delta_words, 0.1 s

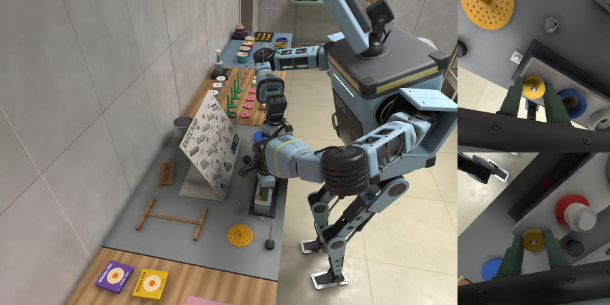R 168 820 1024, 0 100 0, -65 0 -76, 31. L 105 819 740, 0 100 0, -9 0 100, 31. Base. Camera 916, -2 64 77, 100 3 0

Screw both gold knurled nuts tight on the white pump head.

R right 0 tipaway 0 close 10 L right 0 cw 1 close 9
